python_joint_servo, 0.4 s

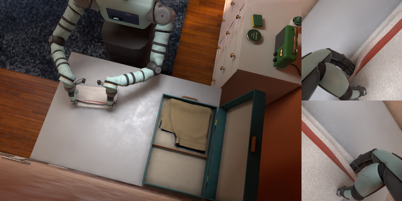R joints 55 37 -31 85 79 -110 67, 579 -191 42, -34 -4 -94, 93 10 -34, 39, tips 13 14 105, 17 67 105, 4 64 106. L joints 63 15 -37 80 72 -123 99, 553 21 42, -34 -4 -94, -93 -10 35, 38, tips 13 -14 104, 18 -65 105, 4 -64 105. Torso joints 185. Base. Camera 991 271 1495, -32 -1 -95, -21 98 7
right.servo_j([0.965, 0.638, -0.538, 1.492, 1.381, -1.922, 1.162])
right.gripper.move(0.039)
right.move_thumb(0.013, 0.014, 0.105)
right.move_index(0.017, 0.067, 0.105)
right.move_middle(0.004, 0.064, 0.106)
left.servo_j([1.093, 0.254, -0.653, 1.391, 1.251, -2.150, 1.726])
left.gripper.move(0.038)
left.move_thumb(0.013, -0.014, 0.104)
left.move_index(0.018, -0.065, 0.105)
left.move_middle(0.004, -0.064, 0.105)
torso.move(0.185)
base.move(0.000, 0.000, 0.000)

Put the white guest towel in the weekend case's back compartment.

right.gripper.move(0.045)
right.move_thumb(0.013, 0.011, 0.105)
right.move_index(0.018, 0.069, 0.105)
right.move_middle(0.004, 0.068, 0.106)
left.servo_j([1.093, 0.253, -0.653, 1.393, 1.252, -2.151, 1.729])
left.gripper.move(0.045)
left.move_thumb(0.013, -0.011, 0.104)
left.move_index(0.018, -0.069, 0.106)
left.move_middle(0.003, -0.069, 0.106)
